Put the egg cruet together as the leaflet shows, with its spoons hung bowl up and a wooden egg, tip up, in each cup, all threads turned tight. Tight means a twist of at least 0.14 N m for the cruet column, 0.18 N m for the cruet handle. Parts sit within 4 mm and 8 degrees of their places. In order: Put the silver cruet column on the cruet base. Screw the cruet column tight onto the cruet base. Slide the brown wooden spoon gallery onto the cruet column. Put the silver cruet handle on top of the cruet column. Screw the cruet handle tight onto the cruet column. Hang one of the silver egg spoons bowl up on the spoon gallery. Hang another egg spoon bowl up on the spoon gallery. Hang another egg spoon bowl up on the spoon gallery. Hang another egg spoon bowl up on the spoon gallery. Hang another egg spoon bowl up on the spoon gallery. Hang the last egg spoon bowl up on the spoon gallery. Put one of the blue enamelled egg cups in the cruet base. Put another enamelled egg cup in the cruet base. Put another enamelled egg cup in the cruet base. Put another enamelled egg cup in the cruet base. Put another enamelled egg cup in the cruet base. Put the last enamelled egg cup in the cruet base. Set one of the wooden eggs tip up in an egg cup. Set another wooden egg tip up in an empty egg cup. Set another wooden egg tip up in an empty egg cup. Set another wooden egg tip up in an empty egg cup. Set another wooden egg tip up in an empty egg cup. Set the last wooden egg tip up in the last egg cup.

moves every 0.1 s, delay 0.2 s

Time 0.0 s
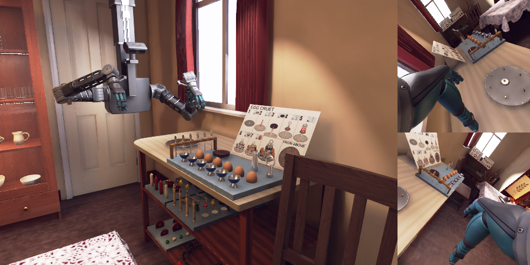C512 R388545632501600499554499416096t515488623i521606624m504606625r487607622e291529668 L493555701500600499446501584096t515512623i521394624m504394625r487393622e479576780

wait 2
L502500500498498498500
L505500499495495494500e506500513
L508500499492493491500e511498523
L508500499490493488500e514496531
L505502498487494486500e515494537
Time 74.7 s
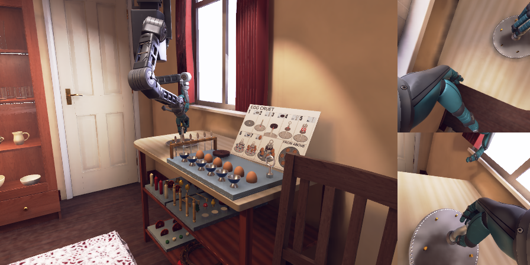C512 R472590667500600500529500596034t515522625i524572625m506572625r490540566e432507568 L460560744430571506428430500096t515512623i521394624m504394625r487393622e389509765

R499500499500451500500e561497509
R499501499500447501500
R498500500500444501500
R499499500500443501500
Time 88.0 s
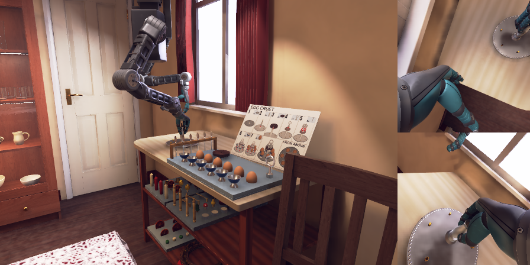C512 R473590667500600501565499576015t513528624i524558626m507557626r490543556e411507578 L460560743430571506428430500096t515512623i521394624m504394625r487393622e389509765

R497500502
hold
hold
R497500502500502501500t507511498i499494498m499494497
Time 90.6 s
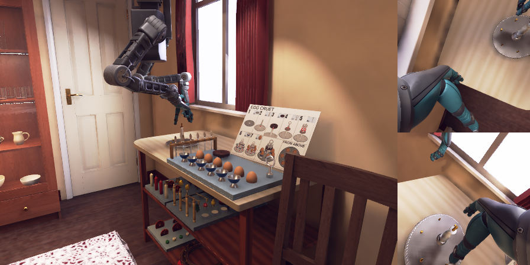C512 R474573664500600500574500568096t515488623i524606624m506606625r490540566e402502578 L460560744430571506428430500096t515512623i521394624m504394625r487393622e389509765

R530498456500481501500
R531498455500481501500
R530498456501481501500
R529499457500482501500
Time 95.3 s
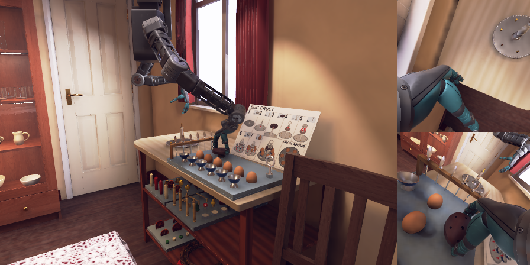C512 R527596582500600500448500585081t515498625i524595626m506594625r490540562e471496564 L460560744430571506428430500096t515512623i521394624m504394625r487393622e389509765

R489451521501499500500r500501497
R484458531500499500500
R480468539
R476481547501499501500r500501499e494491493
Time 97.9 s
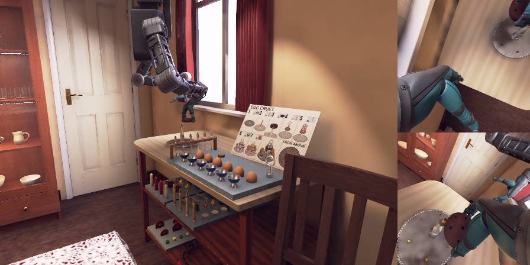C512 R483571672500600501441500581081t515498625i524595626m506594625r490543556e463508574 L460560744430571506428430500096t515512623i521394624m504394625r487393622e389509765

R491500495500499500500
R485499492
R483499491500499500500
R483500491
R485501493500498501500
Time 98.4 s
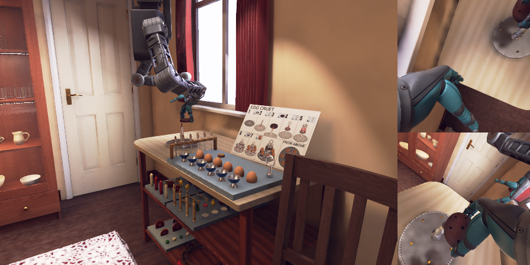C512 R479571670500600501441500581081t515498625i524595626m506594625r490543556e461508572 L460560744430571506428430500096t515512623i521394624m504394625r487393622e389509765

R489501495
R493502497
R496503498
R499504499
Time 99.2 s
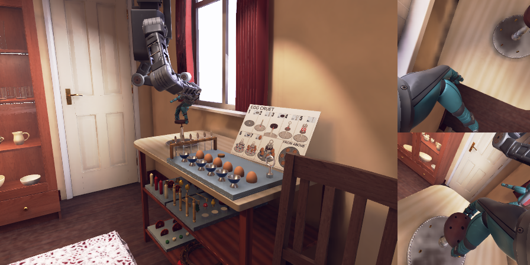C512 R472573667500600501439499579081t515498625i524595626m506594625r490543556e457506569 L460560744430571506428430500096t515512623i521394624m504394625r487393622e389509765

hold
R500505500
R500509500
R500511500
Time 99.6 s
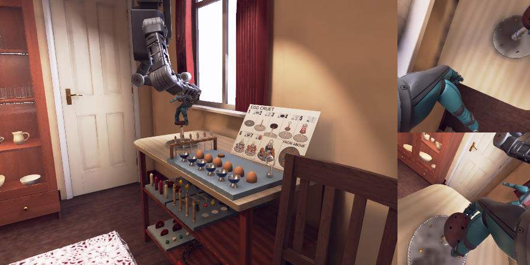C512 R472574667500600501439499579081t515498625i524595626m506594625r490543556e457506569 L460560744430571506428430500096t515512623i521394624m504394625r487393622e389509765

R500510500500500499500
R500507500
hold
hold
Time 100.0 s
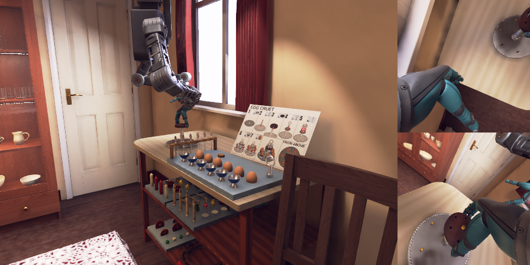C512 R472579667500600501439500579081t515498625i524595626m506594625r490543556e457507570 L460560744430571506428430500096t515512623i521394624m504394625r487393622e389509765

hold
hold
hold
R499501499
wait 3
R500501500500501500500t501511501i500494501m500493500
R500501500500503500500t501500500i500500501m500499500
Rt500498500i500502500m500502500
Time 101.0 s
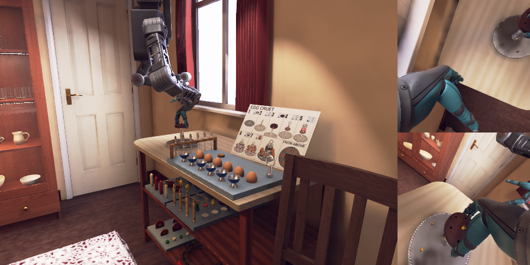C512 R472579667500600501439500579081t515498625i524595626m506594625r490543556e457507570 L460560744430571506428430500096t515512623i521394624m504394625r487393622e389509765

Rt500497500i500504500m500504500
R500500500t500494499i500506499m500512500r500499502
Rt500493499i500507499r500499505
Ri500506499m500507500r500499506
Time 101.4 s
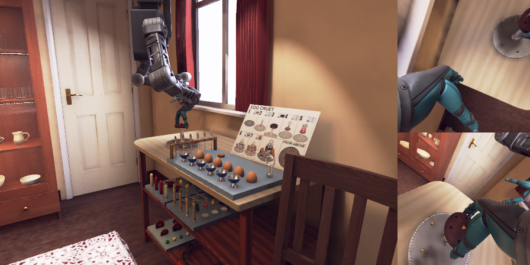C512 R472579667500600501441500581089t515494625i524599626m506598625r490543556e456507570 L460560744430571506428430500096t515512623i521394624m504394625r487393622e389509765

Rm500501500r500499506
R500496500r500499505
R500490500r500499504
R501479499500502500500t500515502i500488501m500488500
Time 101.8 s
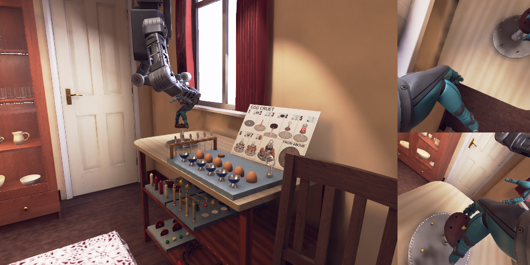C512 R472579667500600501441500581096t515488623i524604625m506607625r490541563e456507570 L460560744430571506428430500096t515512623i521394624m504394625r487393622e389509765

R503467498499504501500
R508465493499507501500i500490500m500489500
R517471486500510500500i500492499m500488500
R527483475500512500500t500501498i500491499m500488500
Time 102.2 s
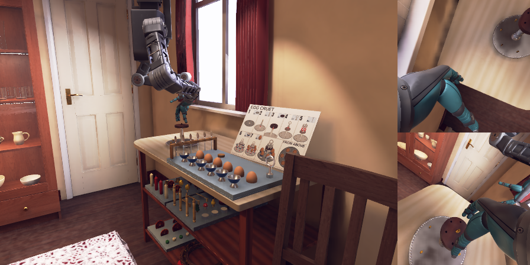C512 R472571666500600500444500583082t515498624i524594626m506597625r490540566e457505567 L460560744430571506428430500096t515512623i521394624m504394625r487393622e389509765

R536492467500514500500t500502498i500490500m500488500
R542498462500515500500t500508499i500488500m500488500
R543500461500516500500t500511500i500488500m500488500
R543500461500516500500t500511500i500488500m500488500
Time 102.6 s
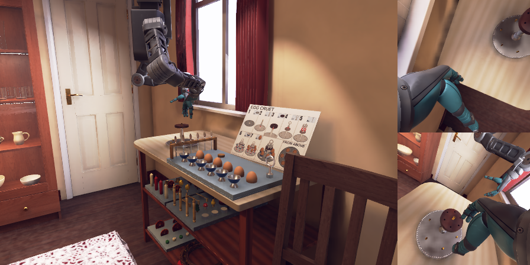C512 R485562655500600500461500592061t515505624i524581625m506581626r490540566e456496558 L460560744430571506428430500096t515512623i521394624m504394625r487393622e389509765

R543500461500516500500t500511500i500495500m500494500
R541504463499515500500t500510500i500496500m500496500
R535510468499513500500t500500499
R524513478500510500500t500506499i500494499m500495498r500500499
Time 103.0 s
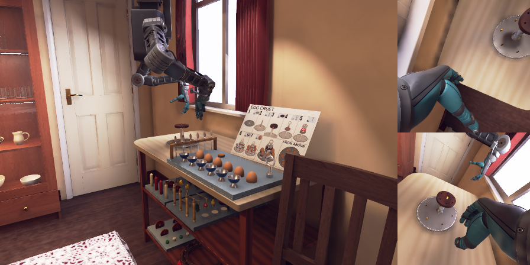C512 R500562640500600501480499598037t515517624i524569626m506569626r490540566e456485550 L460560744430571506428430500096t515512623i521394624m504394625r487393622e389509765

R513515487500506499500t500504500i500499500m501500500r499500500
R505512494t500504500i500501500r500500501
R502506499i500501500m500501500r500500501
R501501500500500500500t500508498i499496499m499496498r500500498
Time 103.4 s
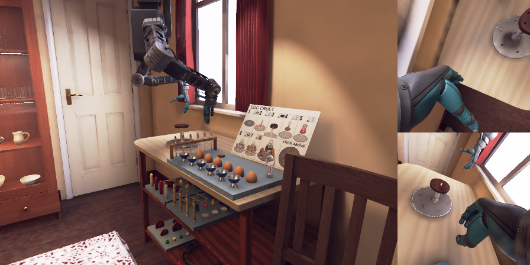C512 R511567630500600500495500600026t515525624i524566625m506566625r490540566e456484549 L460560744430571506428430500096t515512623i521394624m504394625r487393622e389509765

R500500500t500502500i500499500m500499500r500500499
Rt500506499i500498499m500498499r500500498
Rt500497501i501503501m500503501r500500501 B501497498
B506488491
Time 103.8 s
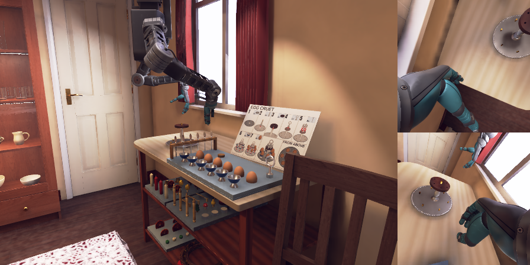C512 R511568629500600500495500600021t515529623i523564625m506565625r490540565e455484550 L460560744430571506428430500096t515512623i521394624m504394625r487393622e389509765

B514474481
Ri500501500 B522462472
B528453466
B531449462
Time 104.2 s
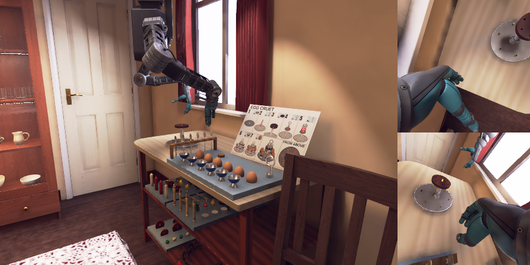C512 R513568620500600500499500600025t515527624i524567626m506567625r490540566e455484544 L466560736431571509428430502096t515512623i521394624m504394625r487393622e394509761

B533449461
B532453463
B528461469
B522472477
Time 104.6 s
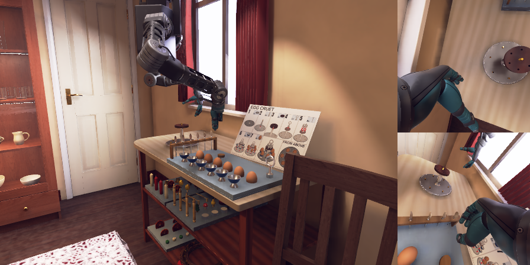C512 R520568590500600500509500600026t515527624i524567625m506567625r490540566e454484523 L486560711432571516429430510096t515512623i521394624m504394625r487393622e416509745

B513484487
hold
hold
hold
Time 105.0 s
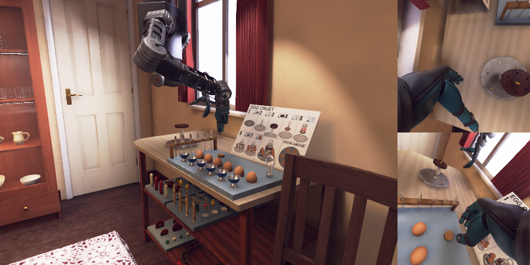C512 R524568574500600500515500599026t515527624i524567625m506567625r490540566e453484508 L497560697433571520430430514096t515512623i521394624m504394625r487393622e432509733

hold
hold
hold
R504500495500501500500
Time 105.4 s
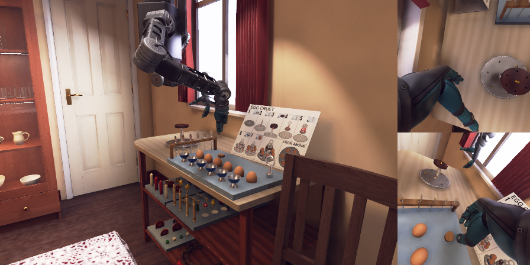C512 R523568576500600500515500599026t515527624i524567625m506567625r490540566e453484509 L496560698433571520430430514096t515512623i521394624m504394625r487393622e431509733

R508499489500502500500
R515500479500506500500
R522502470500511500500
R528503461500515500500
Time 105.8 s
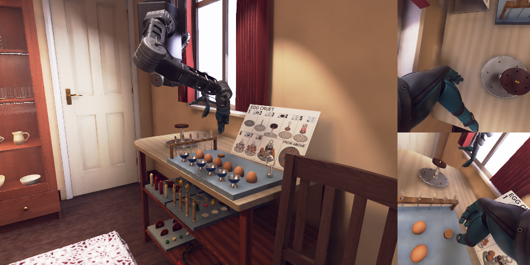C512 R525568573500600500517500599026t515527624i524567625m506567625r490540566e453484508 L496560698433571520430430514096t515512623i521394624m504394625r487393622e431509733

R531504457500517500500
R532504455499518500500
R533505456499518500500
R533504455500518500500
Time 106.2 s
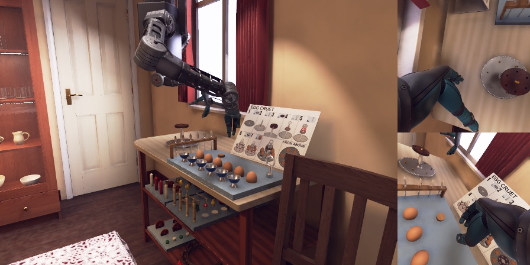C512 R535569558500600501535499594026t515527624i524567625m506567625r490540566e453483508 L496560698433571520430430514096t515512623i521394624m504394625r487393622e431509733

R533505455500518500500
R532505455499518500500
R533504456499517499500
R533504456499517499500
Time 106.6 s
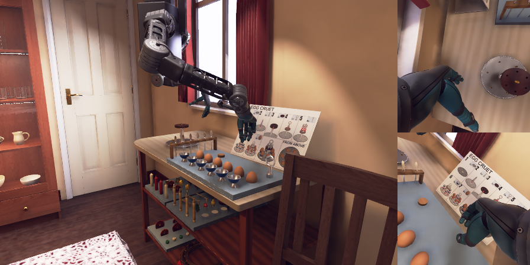C512 R550571537499600501561500579026t515527624i524567625m506567625r490540566e456485509 L496560698433571520430430514096t515512623i521394624m504394625r487393622e431509733

R532505456499517500500
R529506460499516500500
R525507466499514500500
R517508477499509500500
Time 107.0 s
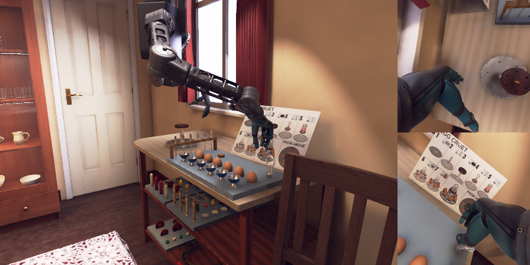C512 R563573518500600501578500562026t515527624i524567625m506567625r490540566e464489512 L496560698433571520430430514096t515512623i521394624m504394625r487393622e431509733

R510509487499504500500
R504506494
hold
hold
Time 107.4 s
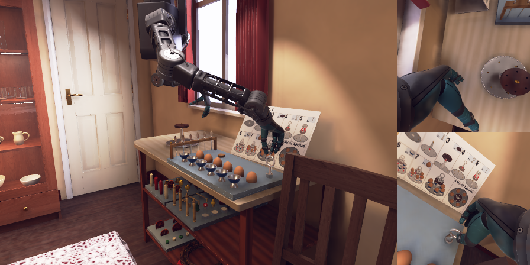C512 R569576509499600500585500553026t515527624i524567625m506567625r490540566e471492516 L496560698433571520430430514096t515512623i521394624m504394625r487393622e431509733

hold
hold
hold
R500500501
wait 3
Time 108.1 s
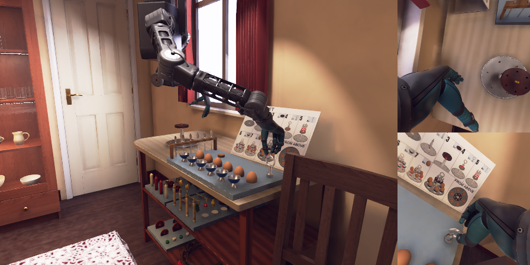C512 R569576509500600500585500553026t515527624i524567625m506567625r490540566e472493517 L496560698433571520430430514096t515512623i521394624m504394625r487393622e431509733

R501504500
R502510500
R502519500
R502527499
R500532500
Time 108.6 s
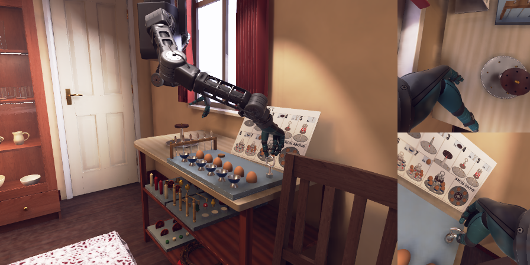C512 R570579509500600500585500553026t515527624i524567625m506567625r490540566e473494518 L496560698433571520430430514096t515512623i521394624m504394625r487393622e431509733

R500530501500501499500t500504500i500495500m500495500
R500523500
R500515499t500504500i500494500m500495500
R501507499t500503500i500494500m500495500
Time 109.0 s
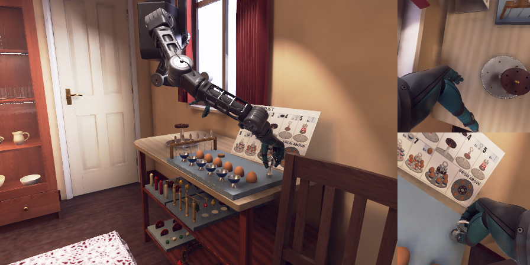C512 R570590509500600500585500553024t515527624i524566626m506566625r490540566e480499525 L496560698433571520430430514096t515512623i521394624m504394625r487393622e431509733

Rt500503500i500494500m500495500
Rt500503500i500494500m500495500
R499500501t500499500i500494500m500495500
Ri499499499m500495500
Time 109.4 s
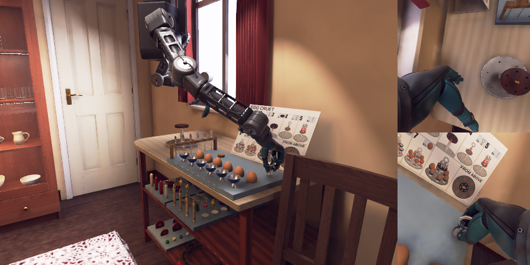C512 R570594509501600500585499552011t515532624i524558626m506559625r490540566e483500528 L496560698433571520430430514096t515512623i521394624m504394625r487393622e431509733

Rm500495500
Rt500503500i499496499m500500499
Rt500508498i499493498m500499498r500500499
Rt501511497i499491498m500498498r500500497
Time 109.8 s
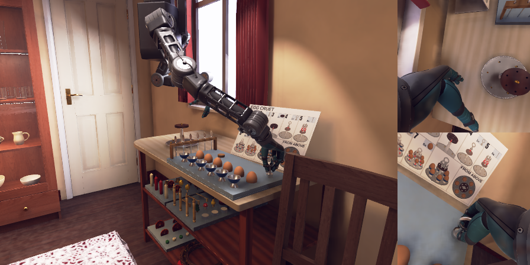C512 R570594509500600500585500552009t515530624i524557625m506553625r490540566e483500528 L496560698433571520430430514096t515512623i521394624m504394625r487393622e431509733

hold
R500499500m500498499r500500497
R500494500t502510497i498492497m500497499r500500497
R500487501500499500500i497491497
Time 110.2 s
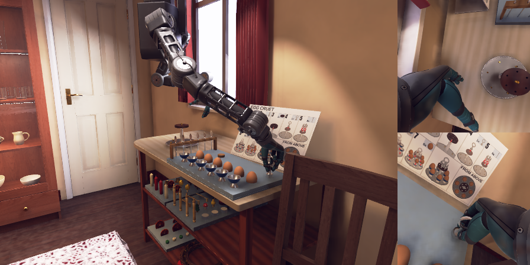C512 R570594509500600500585500552006t515533624i525555626m506552624r490540563e483500528 L496560698433571520430430514096t515512623i521394624m504394625r487393622e431509733

R499476505500495500500r500501497e485490482
R497469513500491500500t502510497
R492473525500487500500t503512497i498489496r500501497
R488481537501483500500t503513497m500497499
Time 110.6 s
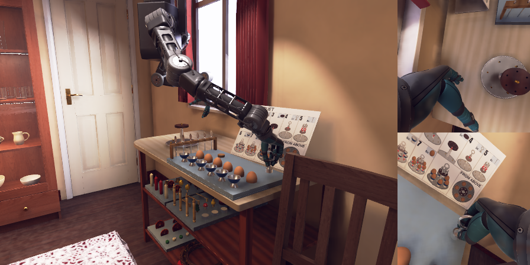C512 R570589510500600500584500555005t515533624i524555626m506551624r490541560e479498524 L496560698433571520430430514096t515512623i521394624m504394625r487393622e431509733

R485486545501481501500t503514496r500501498
R485488546501481500500i496488496m500496499
R485489547501481500500i496488495r500501499
R485490547501480500500
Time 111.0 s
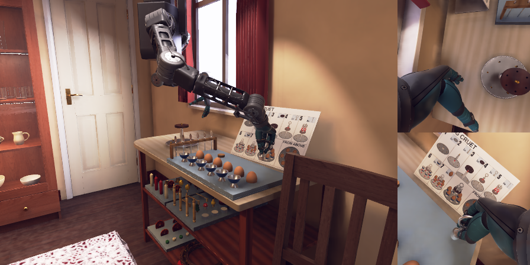C512 R565579526500600500567500574004t515534624i525555626m506551624r490542557e471495518 L496560698433571520430430514096t515512623i521394624m504394625r487393622e431509733

R486490547500480500500e500497498
R486490547500481500500e503498499
R486489547501481500500
R484490547501481501500
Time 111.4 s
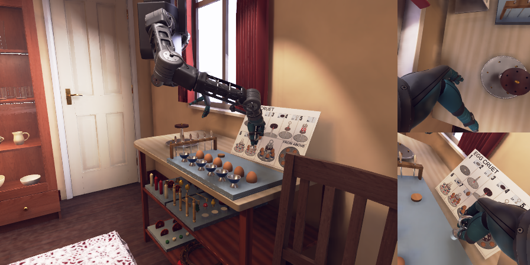C512 R560576544500600500546500589004t515534624i525554626m507550624r490543556e469494517 L496560698433571520430430514096t515512623i521394624m504394625r487393622e431509733

R483490547501481501500
R482490545500481500500
R478489543500481500500
R473489541500481500500
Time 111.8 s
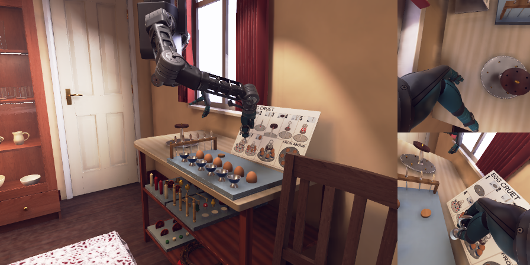C512 R553571566500600500517500599004t515534624i525554626m507550624r490543556e470495518 L496560698433571520430430514096t515512623i521394624m504394625r487393622e431509733

R469490538501481500500t504514496i496487495m499498498
R466490535501480501500
R464490534500480501500
R465489534500481500500
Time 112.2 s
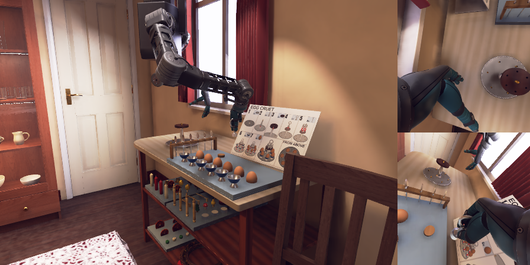C512 R541567583501600500490500599004t515534624i525555626m506550624r490543556e471496519 L496560698433571520430430514096t515512623i521394624m504394625r487393622e431509733

R464490533501481500500
R463491533501481501500
R463492533500481501500
R464495534500481500500
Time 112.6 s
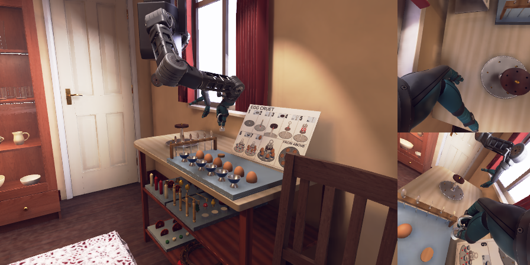C512 R527563597501600500462500593003t515534624i525555626m506549623r490543556e471497521 L496560698433571520430430514096t515512623i521394624m504394625r487393622e431509733

R464502533500481500500i496485494m500499500
R465510532500481500500
R470523527500481501500
R477534521500481501500
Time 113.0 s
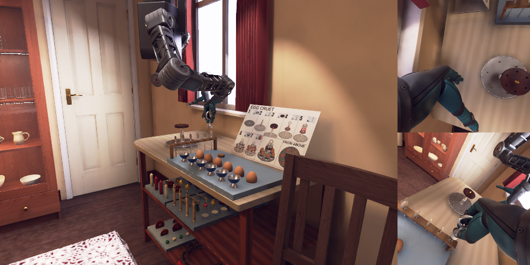C512 R512563611501600500438501579003t515534624i525554626m506549623r490543556e474502525 L496560698433571520430430514096t515512623i521394624m504394625r487393622e431509733

R484540514500482500500
R489538509501484500500
R494529505501489500500
R497519503500495500500
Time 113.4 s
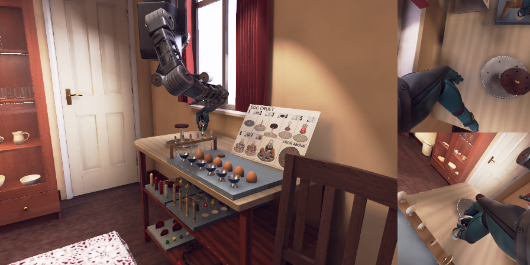C512 R503577620500600500420500559003t515534624i526554626m506549623r490543556e477508535 L496560698433571520430430514096t515512623i521394624m504394625r487393622e431509733

R499509501
Rt505514495m501500500
hold
hold
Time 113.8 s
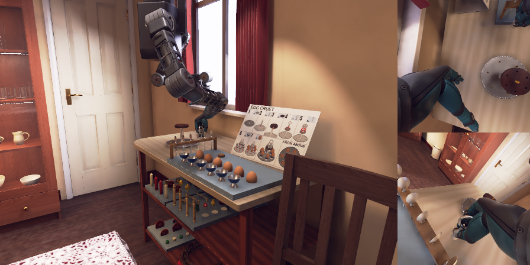C512 R502584621500600500415500553003t515534624i526554626m506549623r490543556e478511540 L496560698433571520430430514096t515512623i521394624m504394625r487393622e431509733

hold
R500495500e503494499 L500495500e500496500
R500487500e503486499 L500488500e500488500
R501479500e502479499 L501480500e500481500
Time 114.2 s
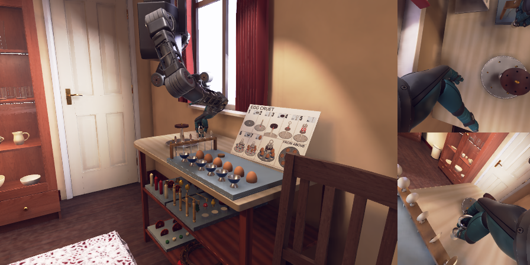C512 R502584621500600500416500554003t516534624i526554626m507549623r490543556e478511540 L496560698433571520430430514096t515512623i521394624m504394625r487393622e431509733

R500474500t504514496m500501501e500477499 L500474500e500478500
R500474500e500477499 L500473500e500478500
R500475500e500478499 L500475500e500478500
R500477500e500478500 L500478500e500479500
